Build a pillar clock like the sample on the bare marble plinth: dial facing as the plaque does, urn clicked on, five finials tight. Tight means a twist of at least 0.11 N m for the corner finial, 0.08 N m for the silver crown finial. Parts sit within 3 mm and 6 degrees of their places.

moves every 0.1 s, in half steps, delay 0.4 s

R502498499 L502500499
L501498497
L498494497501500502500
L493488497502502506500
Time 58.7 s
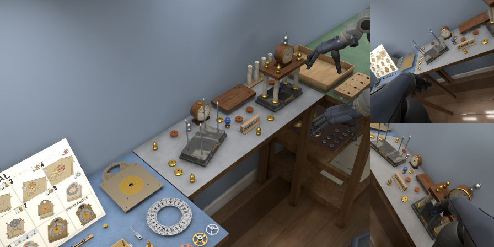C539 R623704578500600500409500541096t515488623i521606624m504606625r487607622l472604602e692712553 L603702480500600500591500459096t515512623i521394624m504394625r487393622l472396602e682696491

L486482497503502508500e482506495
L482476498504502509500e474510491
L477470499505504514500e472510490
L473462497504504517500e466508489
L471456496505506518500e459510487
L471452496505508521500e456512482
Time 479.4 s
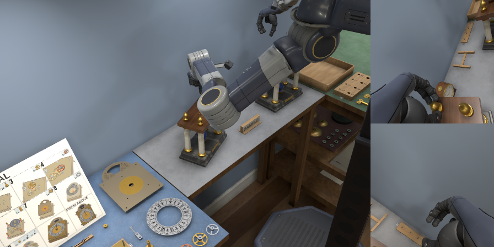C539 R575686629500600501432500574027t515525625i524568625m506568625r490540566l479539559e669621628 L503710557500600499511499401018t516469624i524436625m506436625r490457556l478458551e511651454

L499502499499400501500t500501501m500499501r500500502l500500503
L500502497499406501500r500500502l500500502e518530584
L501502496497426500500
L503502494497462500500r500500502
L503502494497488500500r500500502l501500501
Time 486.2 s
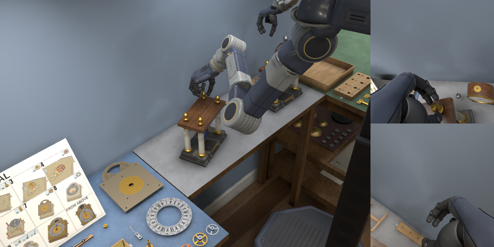C539 R575686629500600501432500574027t515525625i524568625m506568625r490540566l479539559e669621628 L503709557500600500599500484021t515471624i524435626m506435625r490458564l478460558e530676475

L501500499500512500500t500498500i500501500m501500500r501500500l501500500e494494489
L500500497500526500500t501494498i500503499m500503499r500500499l500500499
L498500496500556500500t501490497i499505499m500505499r500500497l500500498e492490449
L500500497500588500500t501487496i499506498m499505498
L498498496501602499500t500486496m500505498r500500497l501499497e473462420
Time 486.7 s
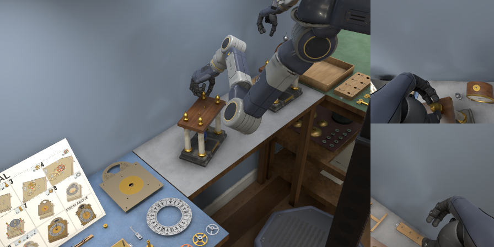C539 R575686630500600501432500574027t515525625i524568625m506568625r490540566l479539559e669621628 L503710557500600500598500482014t515467624i523439625m506437625r490460565l479461559e529676475

L498498496501602499500r500500497
L498500496503596500500i499505499m500505498l501499498e450430451
L498500496503590500500r500500497l500500498
L497500497501586499500t499489496l500500498
L497500497500584500500t498491497i499504499m500504499r500499497l500500498
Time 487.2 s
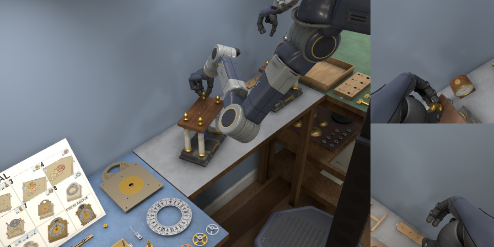C539 R575686629500600501432499574027t515525625i524568625m506568625r490540566l479539559e669621628 L503710557501600499564499423011t516466624i523441625m506439624r490460562l479460556e526671461

L496498499500584500500t498492498l500499498
L497498500501590499500t498493498i500503499m500503499
L497498500501594499500t498494498i500503499r499499499l500499499
L497500500501598499500t497495498i500502499m500502499l500499499
L500500500501602499500t497497499r500499500
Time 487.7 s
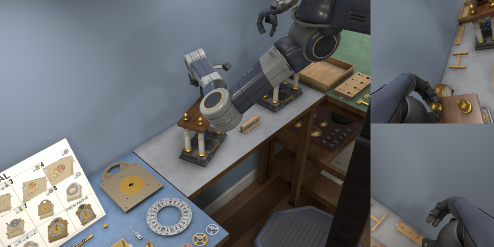C539 R575686629500600501432499574027t515525625i524568625m506568625r490540566l479539559e669621628 L503710557500600499485499401011t516466624i523440625m506438625r490459558l479460553e513654455

L500498500501604499500t497496499l500500501e481466615
L501498501500604500500t498493498i499504499m500505499l500500501
L501498501500598500500t498490497i499505498m500506498
L503498500499586499500r500499499l500500499e513470601
L503496500500554500500t498491497
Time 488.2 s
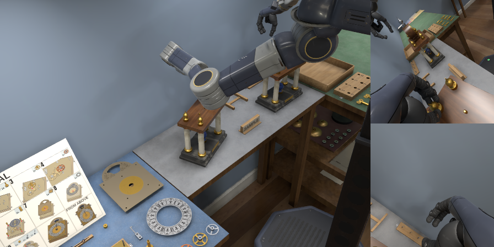C539 R575686629500600501432499574027t515525625i524568625m506568625r490540566l479539559e669621628 L503710557500600500413500451012t516466624i524440625m506438625r490458557l478458551e507649475

L503496500500520500500i499504499m500505498
Lt499492497
hold
Lt499494498i499504499m500504498
L503498500500490500500t500497500i500501500m500502500
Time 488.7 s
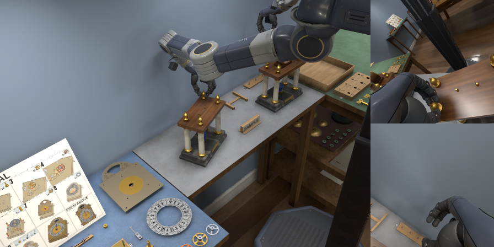C539 R575686630500600501432500574027t515525625i524568625m506568625r490540566l479539559e669621628 L502710557500600500402500520011t515466624i524440625m506438625r490457556l478458551e507641499

L501498499500474500500t500501500i500499500m500499500
L503498497500444500500t500502500i500498500m500498500e491514445
L503500497500414500500t500502500i500497500m500497500
L501500496500400500500m500499500e498534392
L501500496501396501500
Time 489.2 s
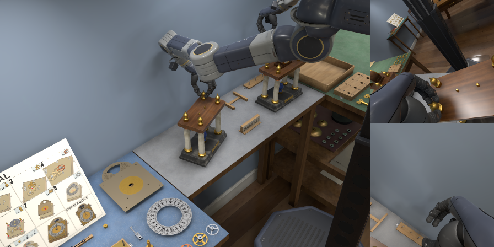C539 R575686629500600501432500574027t515525625i524568625m506568625r490540566l479539559e669621628 L502710557500600500401500515013t516467624i524440625m506438625r490457556l478458551e507641499

L503498494501396501500e519532393
L503498497500398500500t500501500i500499500m500499500r500502503l501502502
L503500497500402500500t500502500m500499500r500503504l501502503e525518422
L504500498501406501500l501502503e530526438
L504500498501412501500r500502503l500501504e536538457
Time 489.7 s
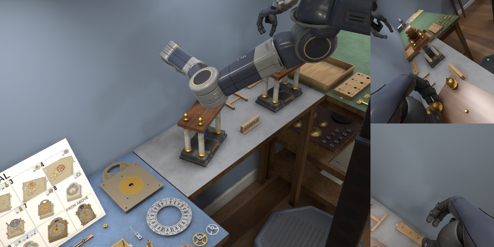C539 R574686629500600501432500574027t515525625i524568625m506568625r490540566l479539559e669621628 L502710557500600499424499435018t515469624i524437625m506436625r490457556l478458551e506649475

L503498500501416499500t500501500r500500502
L503498500500416500500i500499500r500500502l500500503
L501500499500412500500r500500502l500499503
L501500499500406500500r500500502l501500502
L500500500499400501500r500500502l501500502
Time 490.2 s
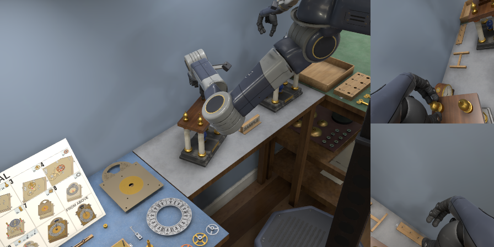C539 R575686629500600501432500574027t515525625i524568625m506568625r490540566l479539559e669621628 L503710557500600499502499400020t515471624i524436625m506435625r490460561l478461556e514656455

L501500499499398501500r500500502
L501500499499404501500e520530581
L501502496497414500500r500500502
L501502496497446500500
hold
